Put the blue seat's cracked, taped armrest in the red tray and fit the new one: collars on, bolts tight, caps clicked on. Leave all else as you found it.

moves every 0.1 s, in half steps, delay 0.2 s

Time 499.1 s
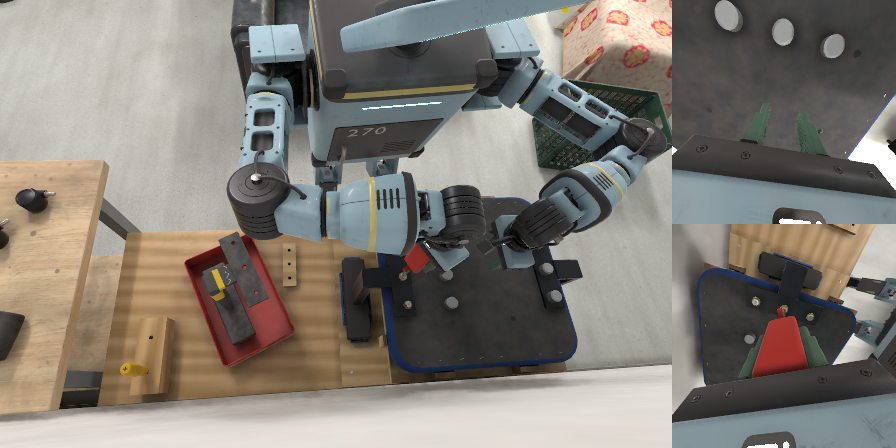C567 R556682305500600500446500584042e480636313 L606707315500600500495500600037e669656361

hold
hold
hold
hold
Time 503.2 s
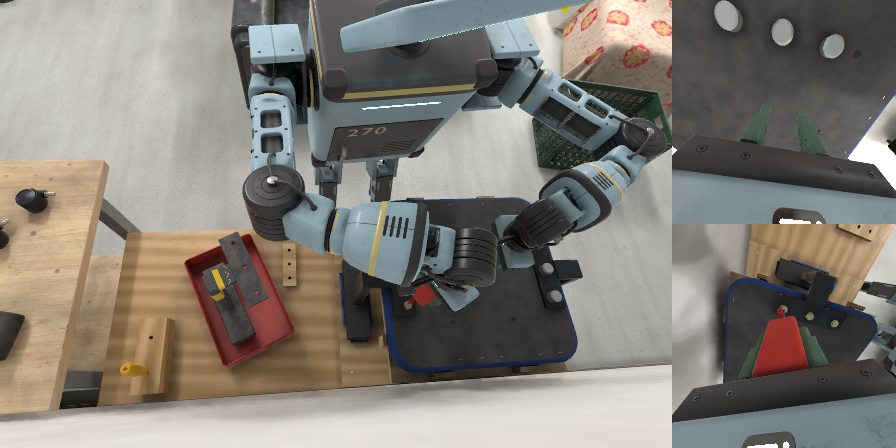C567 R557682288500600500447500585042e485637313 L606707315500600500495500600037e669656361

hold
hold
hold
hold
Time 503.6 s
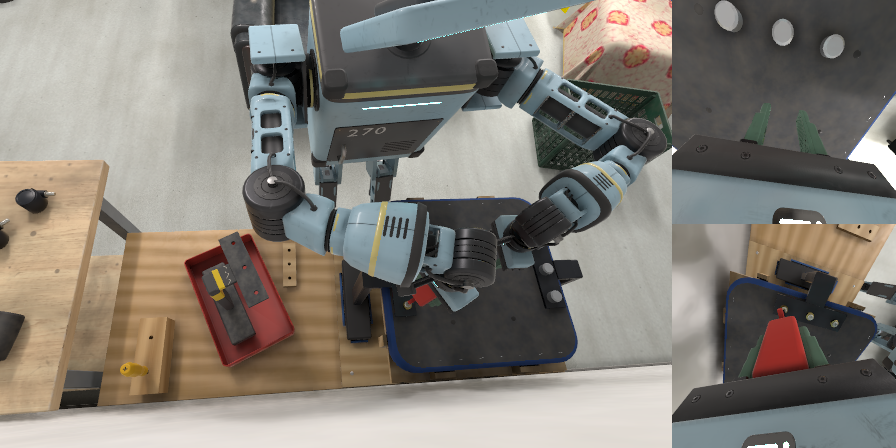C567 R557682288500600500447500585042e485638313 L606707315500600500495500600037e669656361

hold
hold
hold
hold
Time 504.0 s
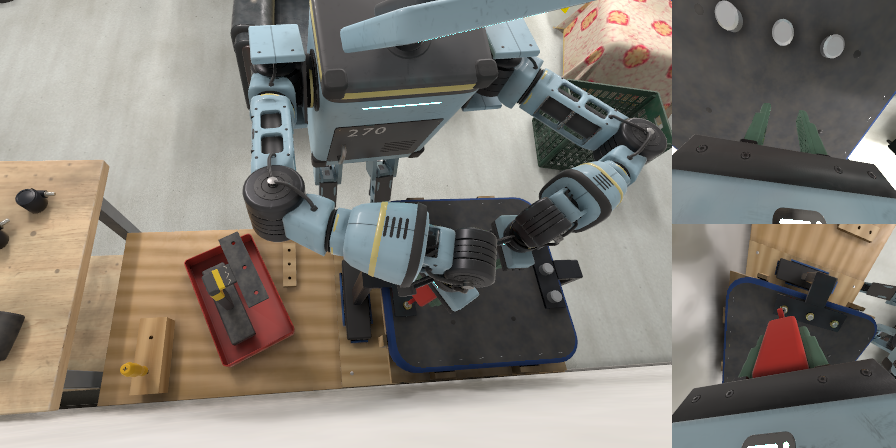C567 R557682288500600500446500584042e485638313 L606707315500600500495500600037e669656361

hold
hold
hold
hold
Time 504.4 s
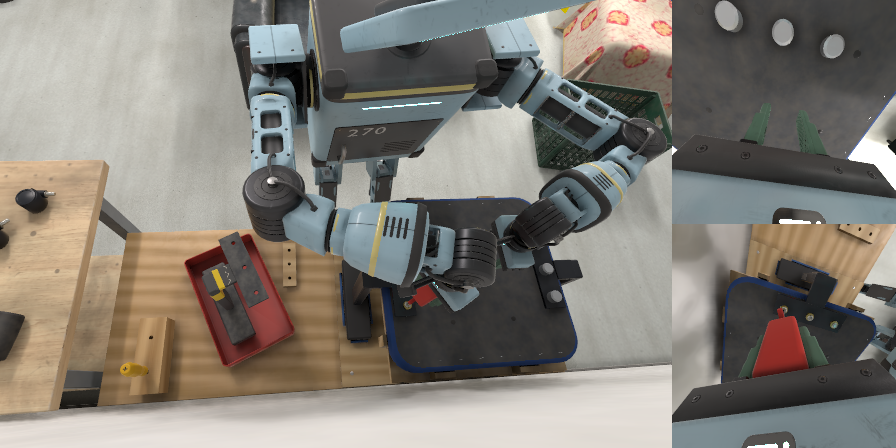C567 R557682288500600500445500583042e485638313 L606707315500600500495500600037e669656361

R490484498
R474460496501508498500
R436450494500512500500e446472507
R398450492499514504500e418472511
R382472495500512506500e411484513
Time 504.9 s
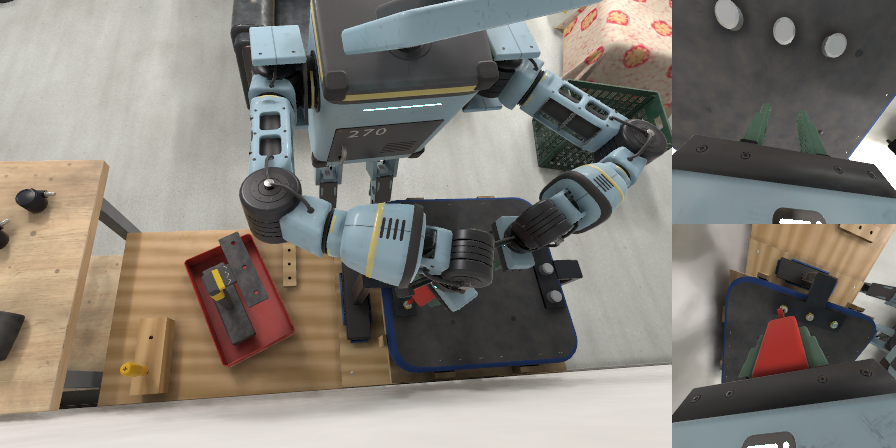C567 R556682288502600501446500584042e482638313 L607708315500600500495500600037e669656361

R387508493501510503500e403510512
R396506487500510500500e405510519
R394504491500510500500e407512524
R391506494502510501500e412512528
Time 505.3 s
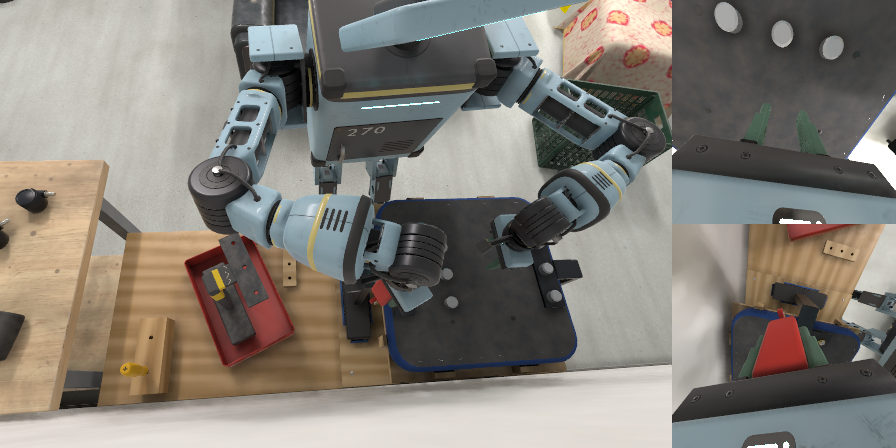C567 R533676286500600500453500589042e463635315 L606707315500600500495500600037e669656361

R391506494502510501500e417512532
R393502493500510500500e421512538
R393504493500510500500e424512541
R393506493500508500500e429512543
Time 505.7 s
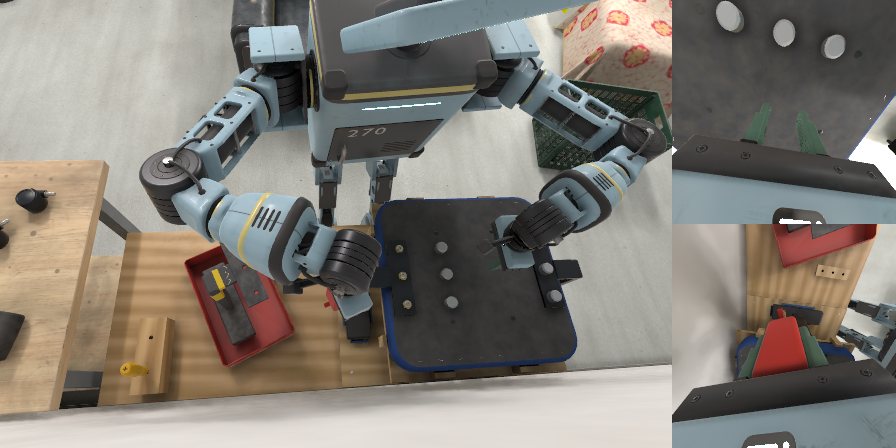C567 R510678284500600500460500592042e444638321 L606707315500600500495500600037e669656361

R393510493501508503500e436514544
R393506493499510502500
R394508491500510500500
R396512492500510500500
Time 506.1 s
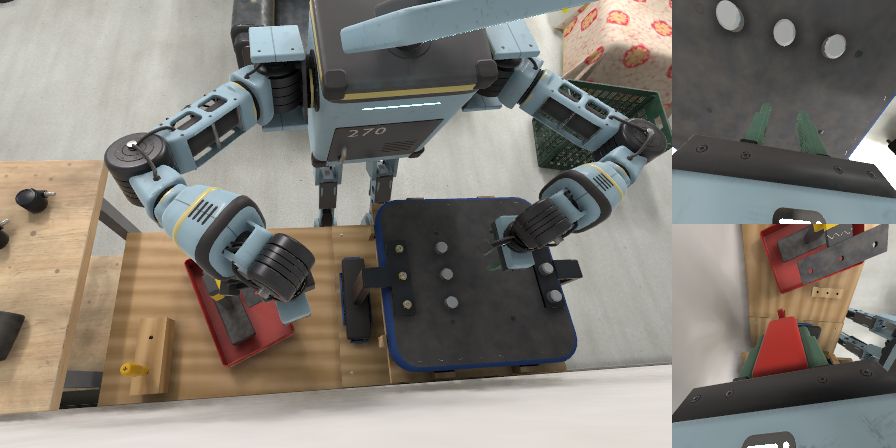C567 R486679283500600500466500594042e428641331 L606707315500600500495500600037e669656361

R395518494500510500500
R397526494500510500500
R400534493499508502500e464516542
R402540492499508502500e470514538
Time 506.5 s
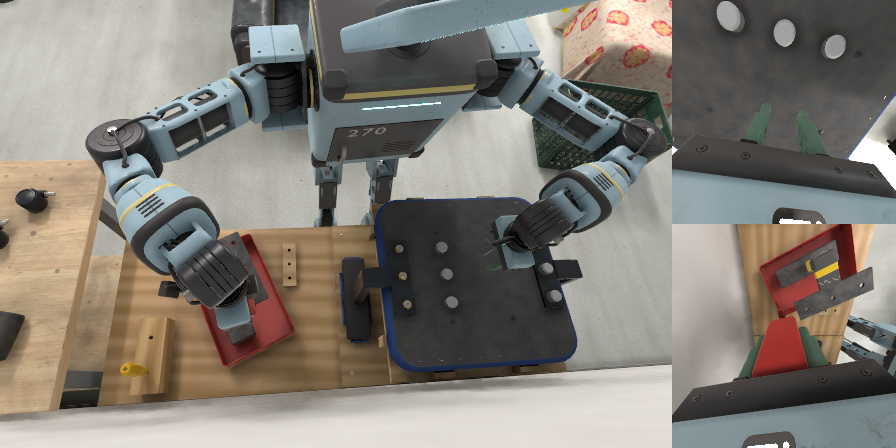C567 R463682281500600500474500596042e417645340 L606707315500600500495500600037e669656361

R404542493500508500500e473518537
R406548493500510500500e478520530
R406548493500510500500e483516528
R406548493500508500500e486512525
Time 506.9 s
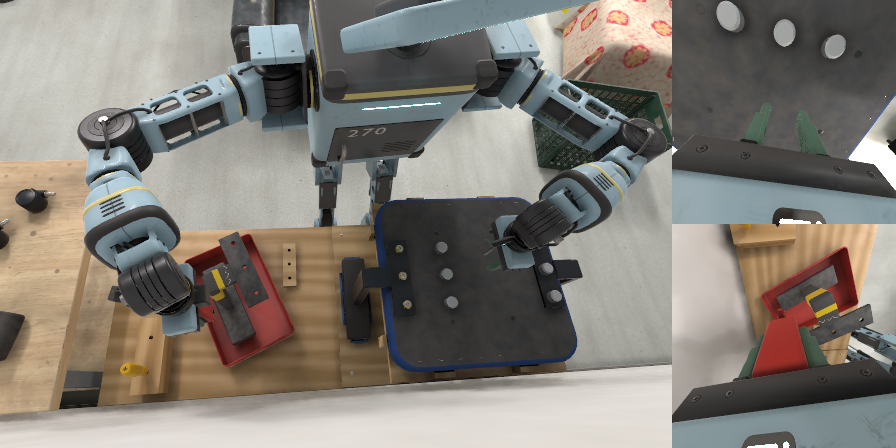C567 R442691280500600500480500598042e410649349 L606707315500600500495500600037e669656361

R406546493499508502500 L496500494499500502507
R405554495501508503500 L472510472
R407548492500508500500 L446506440
R407552492500508500500 L434510427
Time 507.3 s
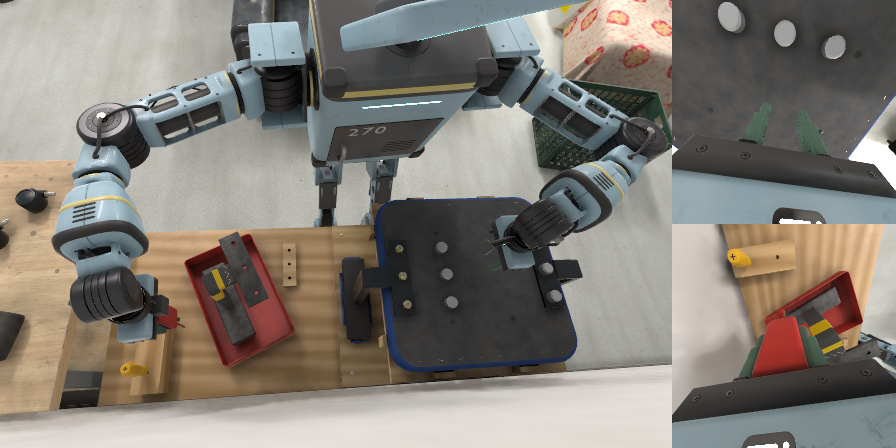C567 R421702278500600500486500599042e407652353 L606708315500600500495500600044e668656360

R410556493499508502500 L431512428
R427564495497508501500 L433510429498500499500
R448566497 L438508433
R473544498500502500500 L461506457
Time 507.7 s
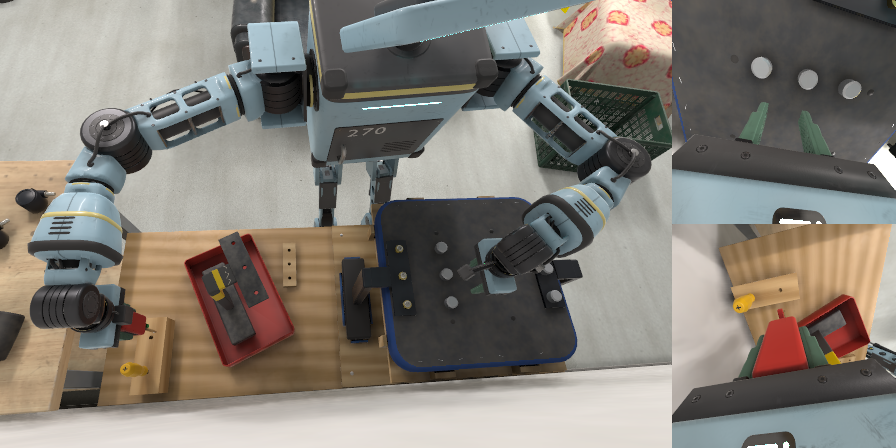C567 R400714277500600501493499600042e407656353 L593709300499600501495499600044e655657347

R493514497
hold
hold
hold
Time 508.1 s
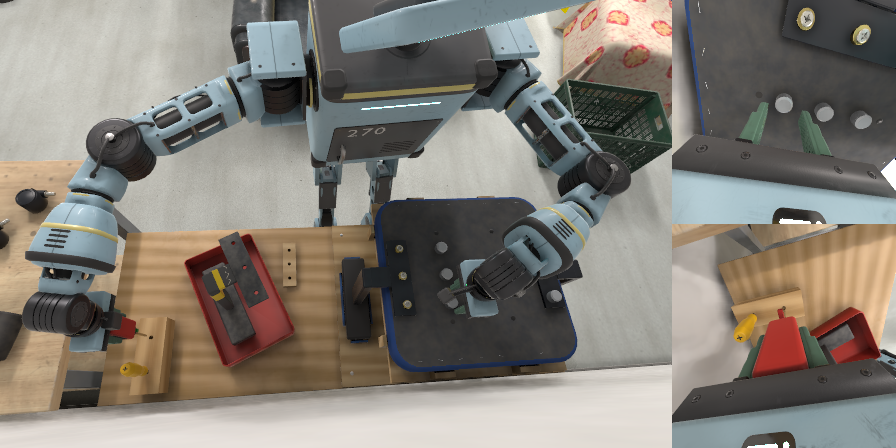C567 R393724276500600500495500600042e409659351 L584711291500600500495500600044e644658341

hold
L498500499
L498500499
hold
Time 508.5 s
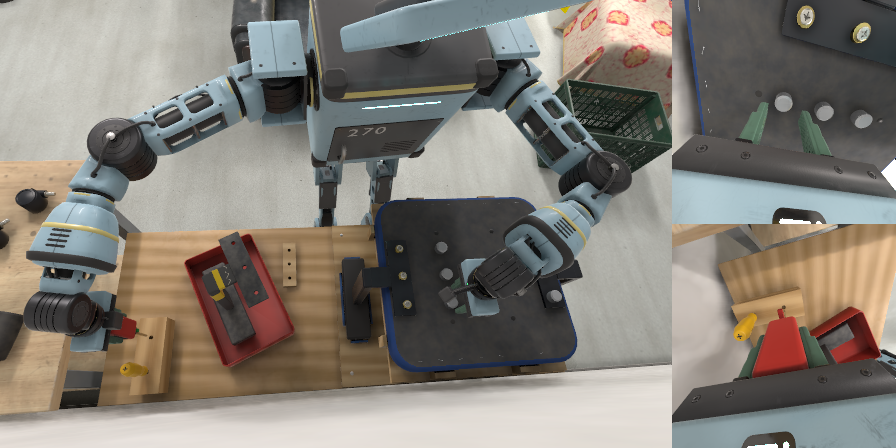C567 R393723276500600500495500600042e409659351 L584711291500600500495500600044e644658341

hold
R500512500 L502520501e500502500
R498524499 L503538499e502512501
R500530500 L503546499e500520500
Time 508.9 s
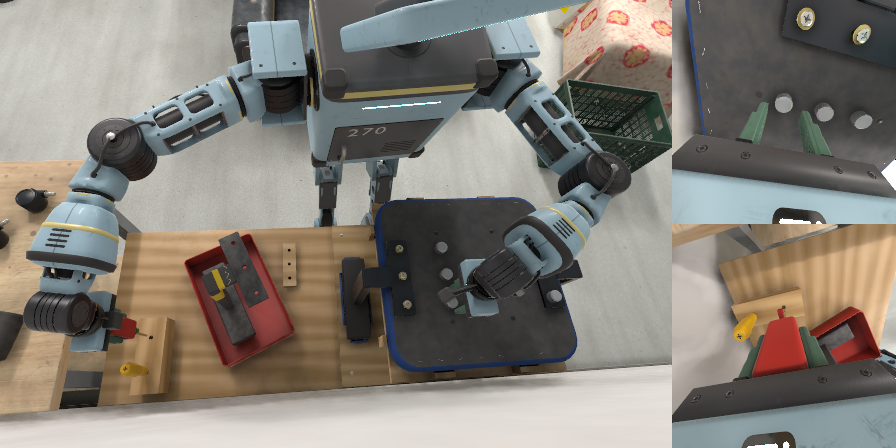C567 R393724276500600500495500600042e409659351 L584711291500600499495500600044e644658341

R500526500 L502542501500500500460
R499524502 L500524500500502500460
R499524502 L502510501500500500462
R500524500e504502495 L500500500500500500500
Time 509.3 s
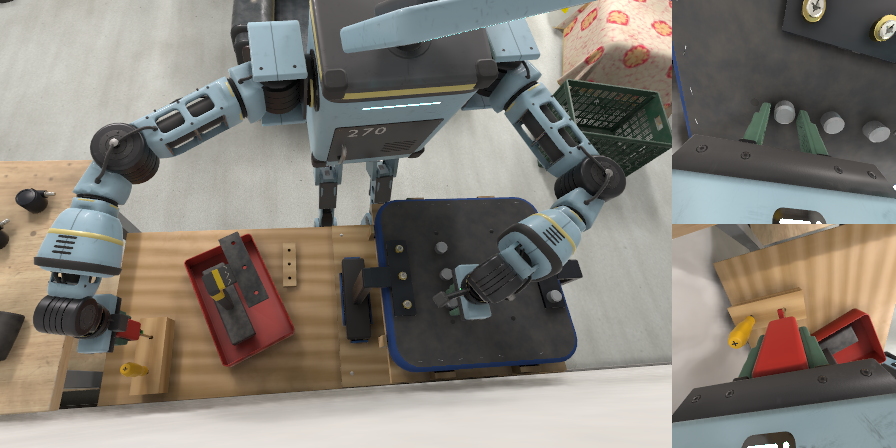C567 R393730276500600500495500600042e409661350 L584720291500600500495500600031e644661341

R500524500e504502495
R500520500e501504496
L498498499
L493476497
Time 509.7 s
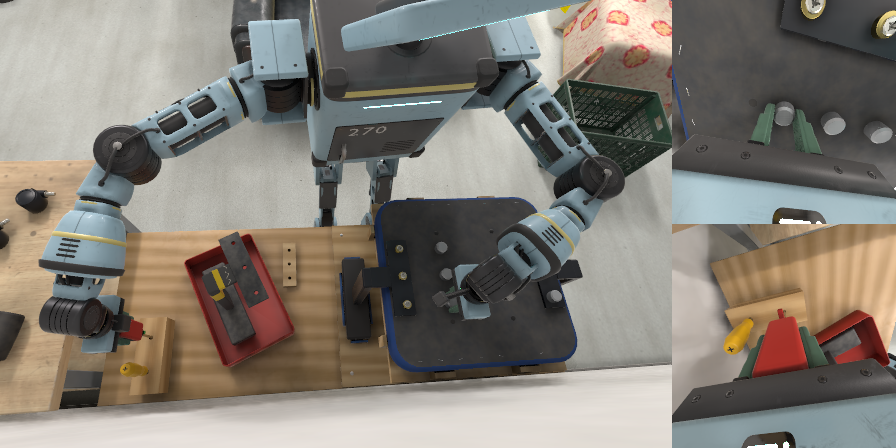C567 R393733276500600500495500600042e410661349 L585720291499600500495500600027e644662341

L486454497
L463454501
L438470499
L420480497e439484474
